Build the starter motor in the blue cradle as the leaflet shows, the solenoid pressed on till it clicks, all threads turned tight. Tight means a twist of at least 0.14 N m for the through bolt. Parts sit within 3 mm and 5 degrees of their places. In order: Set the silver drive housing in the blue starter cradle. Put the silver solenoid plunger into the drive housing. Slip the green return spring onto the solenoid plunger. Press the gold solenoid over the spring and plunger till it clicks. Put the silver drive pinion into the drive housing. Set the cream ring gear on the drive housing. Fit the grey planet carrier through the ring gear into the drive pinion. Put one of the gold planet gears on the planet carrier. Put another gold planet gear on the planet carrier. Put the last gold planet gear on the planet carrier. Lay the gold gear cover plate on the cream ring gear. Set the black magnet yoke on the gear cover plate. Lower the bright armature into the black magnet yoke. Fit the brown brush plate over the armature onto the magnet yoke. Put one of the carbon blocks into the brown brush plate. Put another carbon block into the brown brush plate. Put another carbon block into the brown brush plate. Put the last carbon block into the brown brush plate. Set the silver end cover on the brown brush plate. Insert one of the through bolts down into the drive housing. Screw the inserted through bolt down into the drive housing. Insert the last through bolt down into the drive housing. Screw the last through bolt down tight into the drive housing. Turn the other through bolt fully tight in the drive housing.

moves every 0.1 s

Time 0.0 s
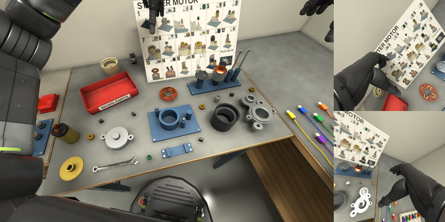C557 R579538330500600500517500598096t515488623i521606624m504606625r487607622l472604602e622529257 L489551368500600500483500402096t515512623i521394624m504394625r487393622l472396602e420539317

R499499499 L499499499
B500498505
B499493517
B499486533
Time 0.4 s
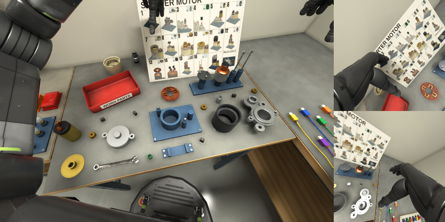C557 R579538330500600500517500598096t515488623i521606624m504606625r487607622l472604602e623529255 L489552368500600500483500402096t515512623i521394624m504394625r487393622l472396602e421539318

B499479548
B499474559
B499472565
B499472567
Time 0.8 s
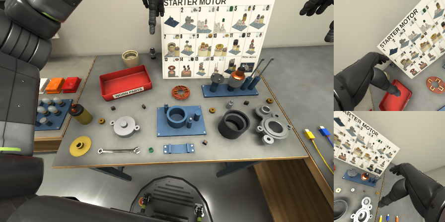C557 R579538330500600500517500598096t515488623i521606624m504606625r487607622l472604602e622529254 L489551368500600500483500402096t515512623i521394624m504394625r487393622l472396602e421539319

B499473564
B499476556
B499481544
B499488530
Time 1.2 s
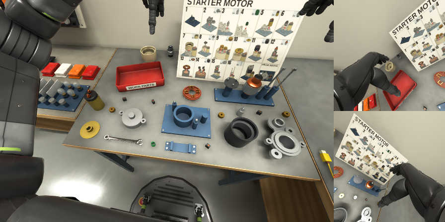C557 R578538330500600500517500598096t515488623i521606624m504606625r487607622l472604602e621529256 L489551368500600500483500402096t515512623i521394624m504394625r487393622l472396602e420539318

B499495514
hold
hold
hold
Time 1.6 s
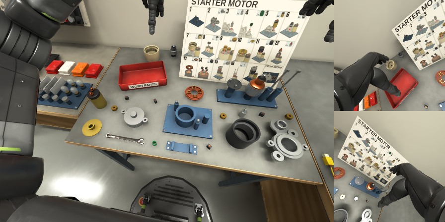C557 R578538330500600500517500598096t515488623i521606624m504606625r487607622l472604602e622529257 L489552368500600500483500402096t515512623i521394624m504394625r487393622l472396602e420539316

hold
hold
R499499499
R496499499500499501500
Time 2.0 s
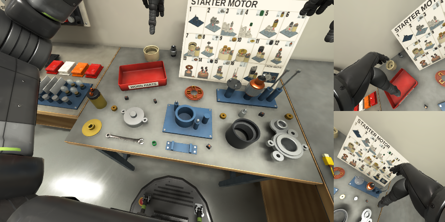C557 R578538330500600500517500598096t515488623i521606624m504606625r487607622l472604602e622529257 L489552368500600500483500402096t515512623i521394624m504394625r487393622l472396602e420539317

R493501498500499504500
R490502497499498506500
R488503496499498509500e502503498 L499499499
R485503496499498511500e503500494
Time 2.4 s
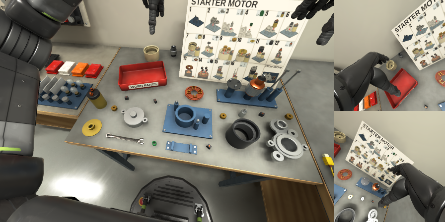C557 R575540329492600499515503599096t515488623i521606624m504606625r487607622l472604602e623530256 L489552368500600500483500402096t515512623i521394624m504394625r487393622l472396602e420539316

R482503494498497514500e504503494
R479503493497497517500e504505495
R476502492497497520500e505507494
R473500490496498522500e505506493
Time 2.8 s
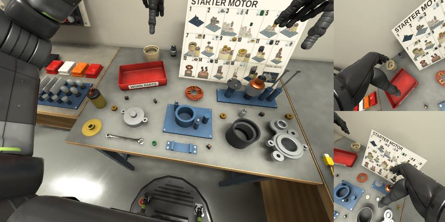C557 R564541326465594494509510599096t515488623i521606624m504606625r487607622l472604602e625531254 L489551368500600500483500402096t515512623i521394624m504394625r487393622l472396602e420539316

R471496488495498525500e505505492
R471492486494499527500e506508491
R471488485492500530500e506509491
R472483485491501532500e507509488
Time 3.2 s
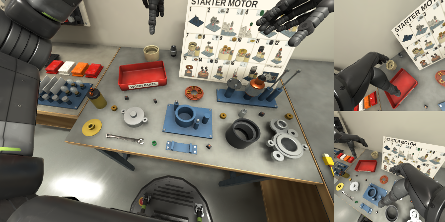C557 R553538322436576486503520598096t515488623i521606624m504606625r487607622l472604602e627535250 L489552368500600500483500402096t515512623i521394624m504394625r487393622l472396602e420539317

R475477485489502535500e507509487
R478471486487503537500e507510486
R483466488485504539500e506510487
R490461491483506540500e505510485
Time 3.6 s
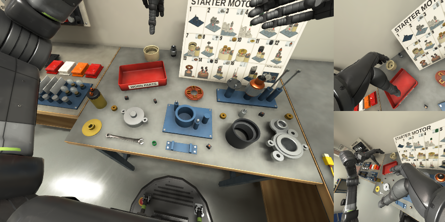C557 R542523316405523480490538592096t515488623i521606624m504606625r487607622l472604602e630538245 L489552368500600500483500402096t515512623i521394624m504394625r487393622l472396602e420539317

R499458495481507542500e507509485
R508457500478508543500e507509484
R518459506475509544500e506509483
R528462512473510545500e506510482
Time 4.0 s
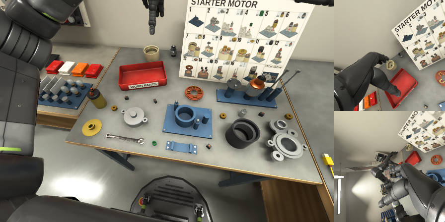C557 R547503318409459495471555579096t515488623i521606624m504606625r487607622l472604602e632542238 L489552368500600500483500402096t515512623i521394624m504394625r487393622l472396602e420539317

R538468517472510546500e506509481
R546478521470511546500e504510481
R553489524468512546500e504509481
R558500525466512547500e503509481
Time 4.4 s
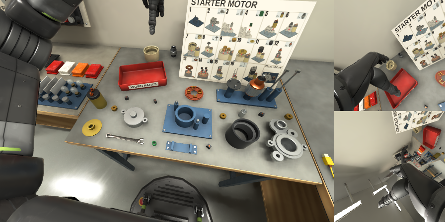C557 R569495329454419535445558560096t515488623i521606624m504606625r487607622l472604602e634545230 L489552368500600500483500402096t515512623i521394624m504394625r487393622l472396602e420539317

R558506522466510548500e503507482
R552502515466506552500
R543494505468502556500
R534490497471499555500
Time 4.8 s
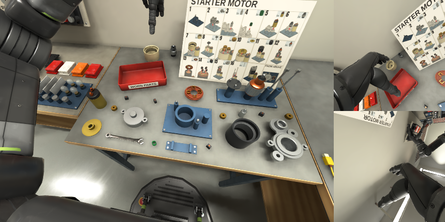C557 R592495335516435574414527543096t515488623i521606624m504606625r487607622l472604602e635547224 L489551368500600500483500402096t515512623i521394624m504394625r487393622l472396602e419539317

R529491492475498550500
R523495489478498544500
R517502487477498541500
R510512487475498539500
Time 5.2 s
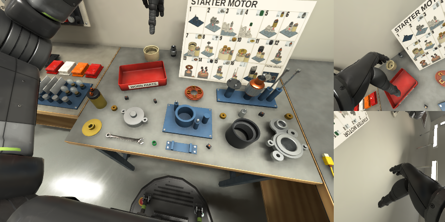C557 R602497332541482590409483538096t515488623i521606624m504606625r487607622l472604602e635546220 L489551368500600500483500402096t515512623i521394624m504394625r487393622l472396602e419539317

R505527488471499536500
R500540490467500531500
R496546488465500527500
R492545483466499523500
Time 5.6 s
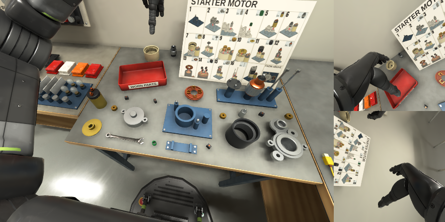C557 R602516327536541584421466550096t515488623i521606624m504606625r487607622l472604602e635546219 L489552368500600500483500402096t515512623i521394624m504394625r487393622l472396602e419539317

R488542477467499520500
R485538471468499518500
R484533468469498516500
R484527466471497513500
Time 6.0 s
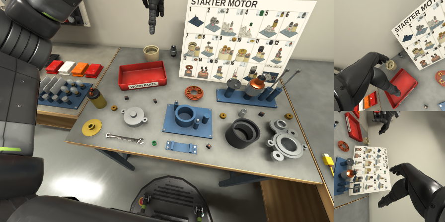C557 R596533314519580557427473563096t515488623i521606624m504606625r487607622l472604602e635546218 L489551368500600500482500402096t515512623i521394624m504394625r487393622l472396602e420539317

R485521465473497511500
R486517465475497509500
R488514466477497507500
R489510468480497505500
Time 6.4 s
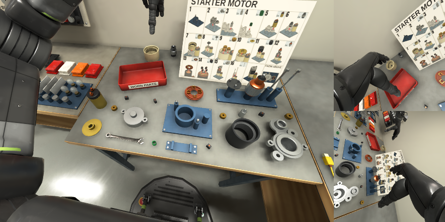C557 R591541299506596527427486567096t515488623i521606624m504606625r487607622l472604602e635546219 L489551368500600500483500402096t515512623i521394624m504394625r487393622l472396602e419539317

R491507471482497504500
R492505474484497504500
R494503478487497503500
R495502481490497502500
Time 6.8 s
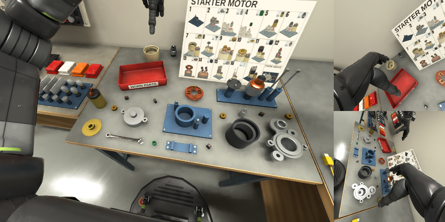C557 R588544289501600508425495565096t515488623i521606624m504606625r487607622l472604602e635545219 L489551368500600500483500402096t515512623i521394624m504394625r487393622l472396602e419539317

R497500485493498501500
R498500490495499500500
R498499494497500500500
hold
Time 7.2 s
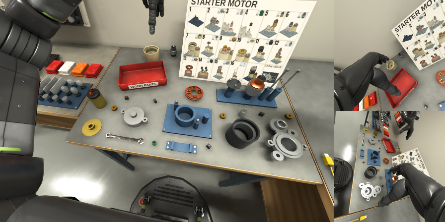C557 R588544285500600500423500564096t515488623i521606624m504606625r487607622l472604602e634545219 L489551368500600500483500402096t515512623i521394624m504394625r487393622l472396602e420539317

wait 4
R498498499
hold
R498498499
hold
hold
hold
Rr500497501
Ri501500500m501500500r500476499l501488505
Ri502500500m502500500r501442481l504457504
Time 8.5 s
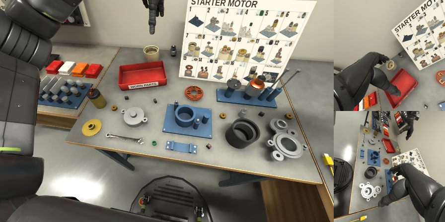C557 R587544284500600500423500564096t515488623i521606624m504606625r487600623l472602603e634545219 L489551368500600500483500402096t515512623i521394624m504394625r487393622l472396602e420539317

Rr502439455l507437481
Ri502500500r503460449l506449456
Rl503476456
Rl501498474
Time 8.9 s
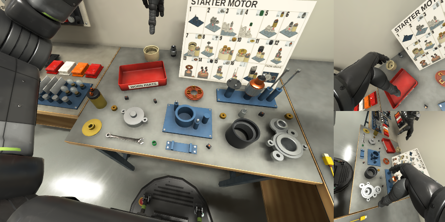C557 R587544284500600500423500564096t515488623i524605624m506606625r490539572l479538569e634545219 L489551368500600500483500402096t515512623i521394624m504394625r487393622l472396602e420539317

Rl500500494
R498502499t500503501i500498501m500497500r500501496l500501497 L497499498500501500500
R498511499t500507502i500494502m500496501l500500498 L491499495500504500500
R499523499t500501500i500498501m500499500 L484499491500508500500
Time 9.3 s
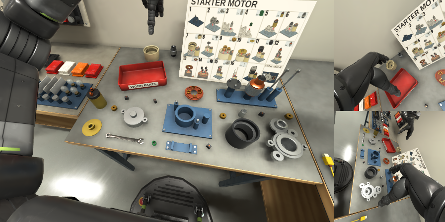C557 R587546284500600500423500564096t515490624i524603625m506604625r490540567l478539561e634546218 L488552367500600500480500402096t515512623i521394624m504394625r487393622l472396602e418540316

R499536499t499500500m500499500 L477498486500513499500
R498546499t500498499 L472499482500516500500
R498550499 L468499480500517500500
R499552499 L467499480500518500500
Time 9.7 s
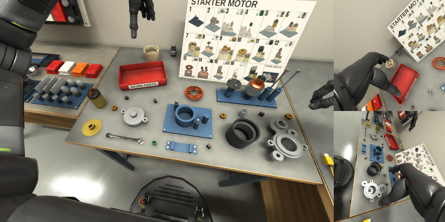C557 R587564285500600500423500564096t515491624i524602626m506603625r490540566l479539560e634550208 L478551361500600500460500408096t515512623i521394624m504394625r487393622l472396602e405543312

R500551499 L468498480500518500500
R499551499 L468498481500518500500
R499549499 L468499480499519500500
R499542499e499504490 L468499480499518500500
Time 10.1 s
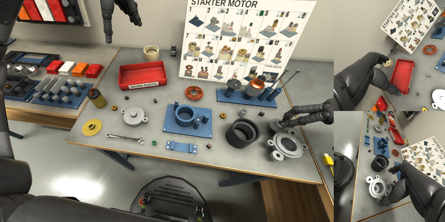C557 R587585285500600500423500564096t515490623i524602626m506603625r490540566l479539560e633552200 L465551353500600500438500422096t515512623i521394624m504394625r487393622l472396602e393548304

R499530499 L468499480500518500500
R500519499 L468498481500518500500
R500509499 L471500483499517500500
L475502485499515500500
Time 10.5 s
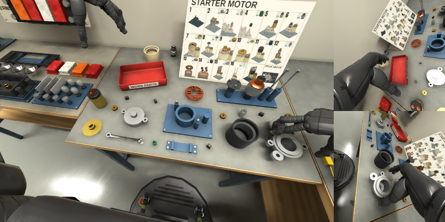C557 R587595285500600500424500564096t515490623i524602626m506603625r490540566l479539560e632553198 L452551346500600500420500440096t515512623i521394624m504394625r487393622l472396602e384551296

L484506491500511500500
L492508495500507500500
L498506498
hold
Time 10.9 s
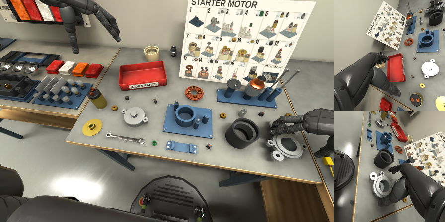C557 R587595285500600500424500564096t515490623i524602626m506603625r490540566l479539560e632553198 L448554343500600500414500449096t515512623i521394624m504394625r487393622l472396602e380553292

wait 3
L499499500
R500499500
hold
hold
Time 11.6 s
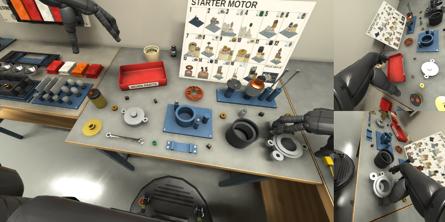C557 R587595285500600500424500564096t515490623i524602626m506603625r490540566l479539560e632553198 L448554343500600500414500449096t515512623i521394624m504394625r487393622l472396602e380553292

R500509500500499500500
R500519500
R500520500
R500515500
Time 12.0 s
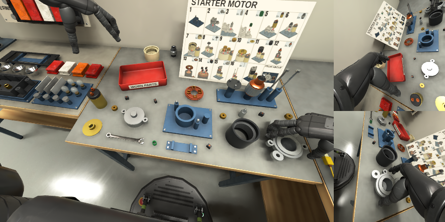C557 R588602285500600500423500564096t515490623i524602626m506603625r490540566l479539560e632553199 L448554343500600500414500449096t515512623i521394624m504394625r487393622l472396602e380553292

R500507500
hold
hold
Rt500507501i500499500m500498500
R500500499t500509501i500497500m500495500
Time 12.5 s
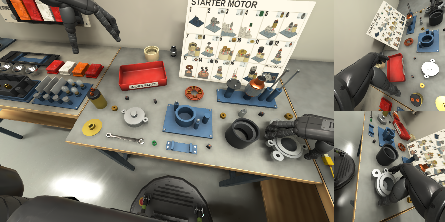C557 R588603285500600500423500564096t515492624i524602626m506603625r490540566l479539560e632553199 L448554343500600500414500449096t515512623i521394624m504394625r487393622l472396602e380553292

Ri500498500
Rt500506500i500501499m500495500
Rt500505500i500503498m500495500
Rt500505500i500504498m501495500
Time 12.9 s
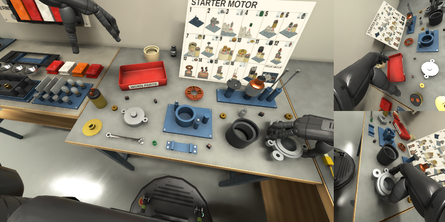C557 R588603285500600500423500564080t515501624i523596627m506596625r490540566l479539560e632553198 L448554343500600500414500449096t515512623i521394624m504394625r487393622l472396602e380553292

Rt499500500i500508498m501495500
Rm500495500
Rm500495500
Rt500509501i501500500m500498500
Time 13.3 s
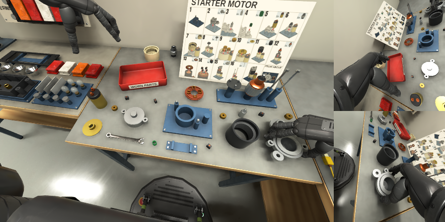C557 R588603285500600500423500564083t515500624i523603625m506592625r490540566l479539560e632553198 L448554343500600500414500449096t515512623i521394624m504394625r487393622l472396602e380553292

Rt501521500i500493502m500494499r500500497l500501498
Rt502532498i499487503m500489499l501500497
Rt501531497i499487502m500485498r500500497l501500497
Ri499490502m500481498r500500497l501501497
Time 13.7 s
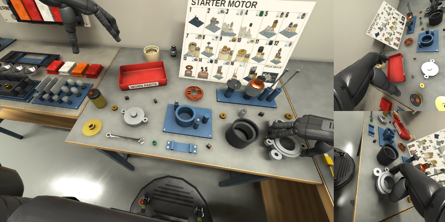C557 R588603285500600500423500564074t516507625i523596627m506595625r490540563l479539557e632553198 L448554343500600500414500449096t515512623i521394624m504394625r487393622l472396602e380553292

Rm500480498r500500497l501500497
Rr500500497l500500498
Rr500500497l500500498
hold
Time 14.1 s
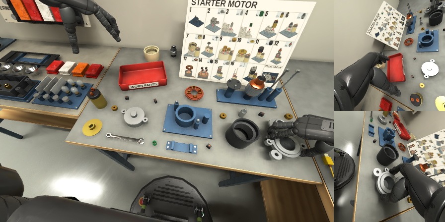C557 R588603285500600500423500564074t516506625i523596627m506594625r490540559l479540554e632553198 L448554343500600500414500449096t515512623i521394624m504394625r487393622l472396602e380553292

R499494501500502500500r500501497l500501498
R498484503500504500500
R493475509500508500500
R488470517500514500500i500491501r499501499l500501499
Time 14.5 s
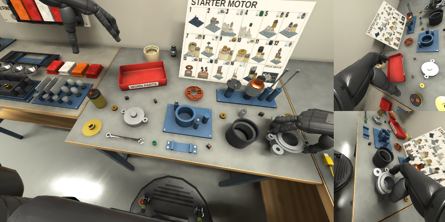C557 R586597287500600500429500570074t516506625i523596627m506594625r491541557l479540552e632553200 L448554343500600500414500449096t515512623i521394624m504394625r487393622l472396602e380553292

R484470524500518500500
R482469527501519500500
R481470526501519500500t499528496i500493501r500502499l500501499
R480472524500520500500
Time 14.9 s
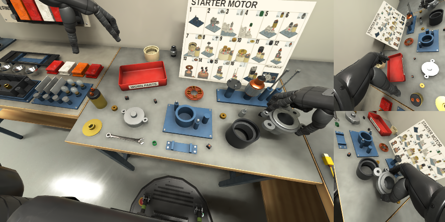C557 R579585298500600500450500586074t515506625i524595627m507594625r490542556l478542551e635551212 L448554343500600500414500449096t515512623i521394624m504394625r487393622l472396602e380553292

R477475521500520500500
R473479519500520500500
R469484515501520500500e495488548 L499499499
R465488512501519500500e491483550
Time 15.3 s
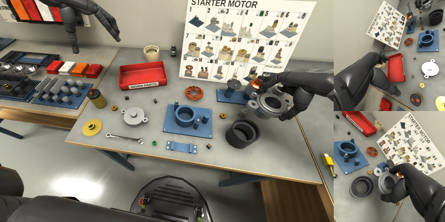C557 R567578305500600500476500597074t515506624i524595627m507594625r490543556l478542551e634548231 L448554343500600500414500449096t515512623i521394624m504394625r487393622l472396602e380553292

R461491509501519500500
R458494506500520500500
R456497504500520500500
R455498504500520500500
